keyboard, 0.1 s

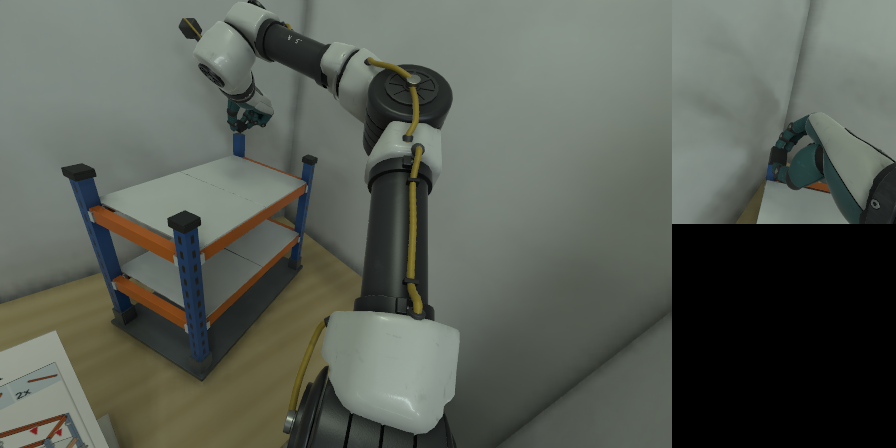R -195 184 671, -33 86 39, 52 -18 84, 22, tips 15 28 124, 24 64 125, 7 67 125, -9 40 59, -20 38 54. Base. Head -76 29. Camera 555, 10 53 84, 98 -19 0

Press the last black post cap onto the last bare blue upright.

> x15
